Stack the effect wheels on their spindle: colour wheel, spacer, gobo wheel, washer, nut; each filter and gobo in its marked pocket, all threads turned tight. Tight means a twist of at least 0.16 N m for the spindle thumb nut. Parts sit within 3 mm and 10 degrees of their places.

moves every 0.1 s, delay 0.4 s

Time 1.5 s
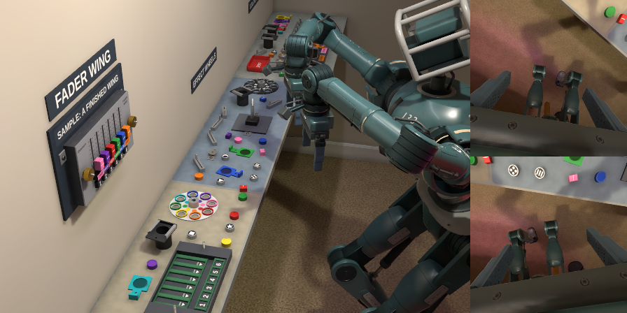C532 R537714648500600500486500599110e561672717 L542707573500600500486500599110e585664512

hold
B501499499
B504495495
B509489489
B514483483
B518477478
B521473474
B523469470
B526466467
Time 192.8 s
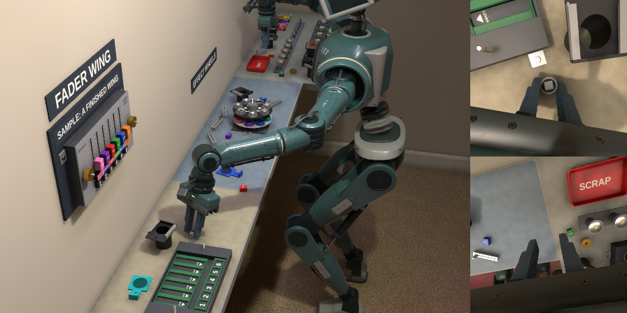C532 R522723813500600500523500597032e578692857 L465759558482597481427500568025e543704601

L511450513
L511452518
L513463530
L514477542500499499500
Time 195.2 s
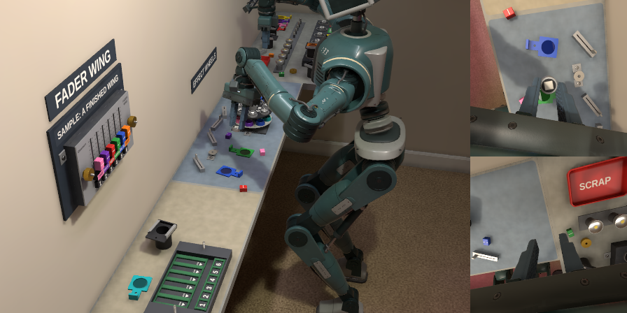C532 R522723813500600500523500597032e578692857 L494730656485596478418500557024e536698605

L513500553500497500500e473465545
L513500553e475472548
L513500554501498500500
L513500554501497500500
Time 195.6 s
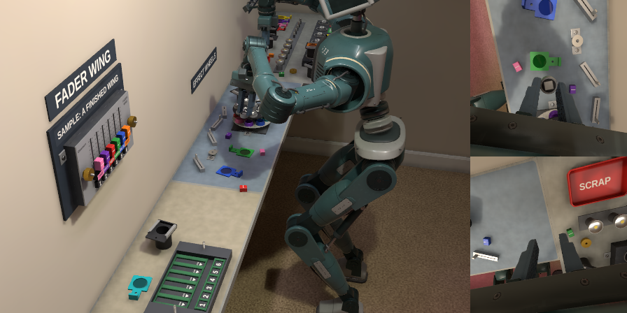C532 R522723813500600500523500597032e578692857 L500730679486597478416500554024e520689618

L513500553501497500500
L513502552500498500500
L511510546500498500500e491495549
L509518537
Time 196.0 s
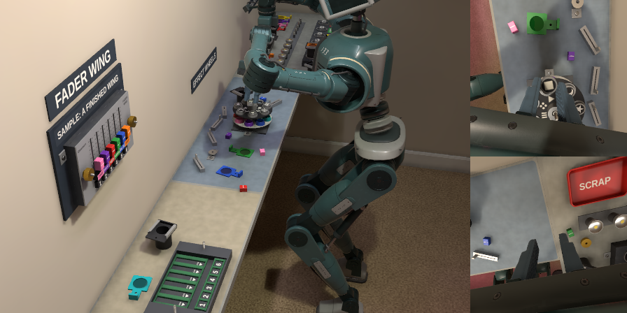C532 R522723813500600500523500597032e578692857 L506730701487596477414500551024e510677639

L505521520501499500500
L502519507
L499511500
hold
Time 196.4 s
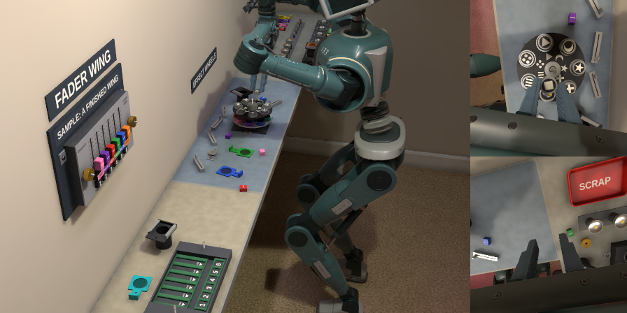C532 R522723813500600500523500597032e578692857 L512732724488596476412501547024e503673666

L500500499
hold
L500501500
L500504501
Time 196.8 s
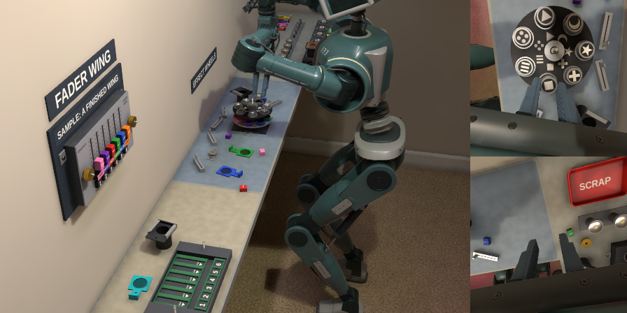C532 R522723812500600500523500597032e578692857 L513738728488597477412500547024e502676668

L501509501
L501510501
L500509501499500501500
L500507500498500501500
L500506500497500501500
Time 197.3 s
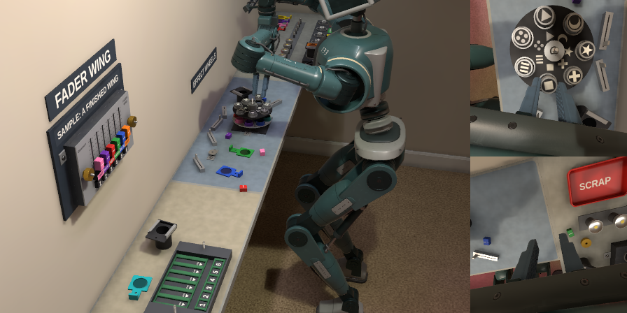C532 R522723813500600500523500597032e578692857 L513739728488597477412500547024e502676668

L500504500
hold
hold
L500501500
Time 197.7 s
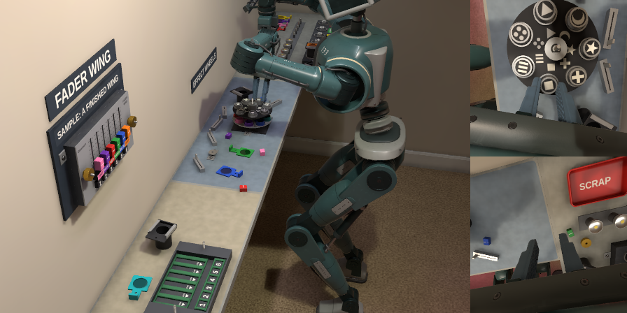C532 R522723813500600500523500597032e578692857 L513743728487596475412500547024e501678671

L500500500500500500510
L500500500500500500508
hold
hold
L500498500
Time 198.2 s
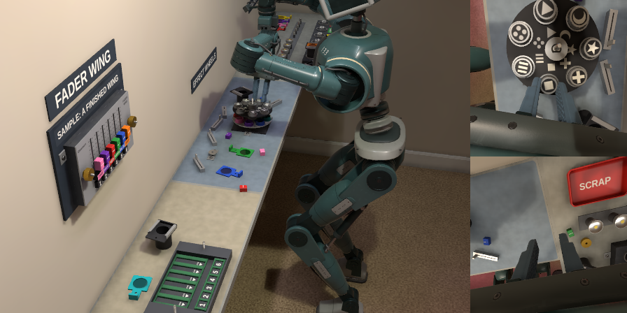C532 R522723813500600500523500597032e578692857 L513743728486596474412500547024e501678671

L500491500
L499481499500500500504
L497470496500501500500
L494464491501503499500e510478484
L489475481502508498500e511481471
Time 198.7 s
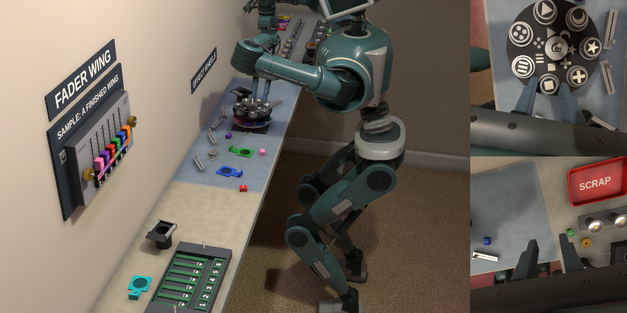C532 R522723813500600500523500597032e578692857 L513743728486596474412500547032e502677671

L483490472502514496500e508494460
L478499465502518495500
L476501463503518495500
L477501462503518496500
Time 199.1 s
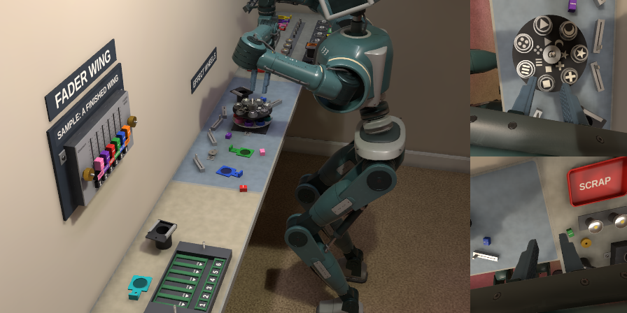C532 R522723813500600500523500597032e578692857 L511732726486596475413500549036e504672667

L477500462503518496500
L477500462502519495500
L476500462502518495500
L476500462503518496500e521514464
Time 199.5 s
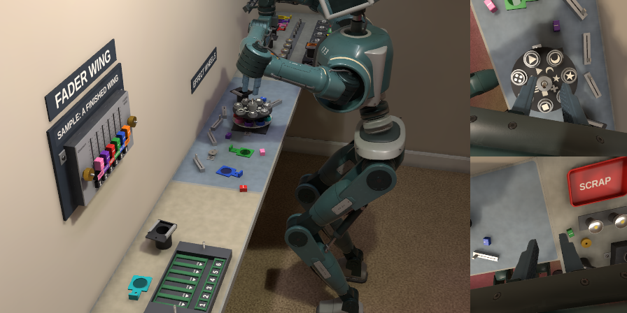C532 R522723813500600500523500597032e578692857 L503730713487597481426503567036e507674649

L477500461503519496500
L477499461503519496500
L477500462502518495500
L477500463502518495500
